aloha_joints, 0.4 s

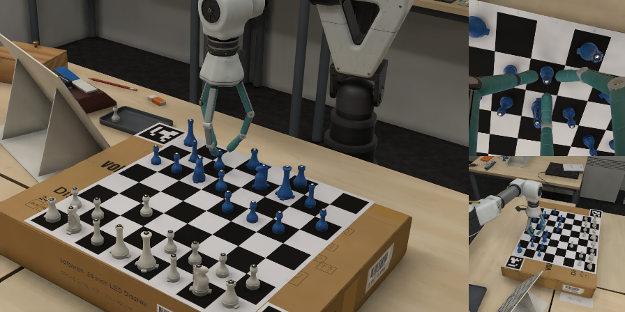R joints 116 42 -106 115 101 -82 10, 562 -141 153, 0 0 -100, 50 87 0, 28, tips 0 -20 200, 17 10 199, -18 10 199. Torso joints 254. Base. Camera 1760 398 815, -82 -35 -46, -41 91 4
[2.025, 0.737, -1.845, 2.015, 1.769, -1.427, 0.178, 0.16, 0.000, -0.020, 0.200, 0.017, 0.010, 0.199, -0.018, 0.010, 0.199, 0.254, 0.000, 0.000, 0.000]

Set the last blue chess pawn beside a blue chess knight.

[1.983, 0.736, -1.864, 2.022, 1.720, -1.399, 0.180, 0.08, 0.000, -0.012, 0.198, 0.009, 0.006, 0.197, -0.009, 0.006, 0.198, 0.254, 0.000, 0.000, 0.000]
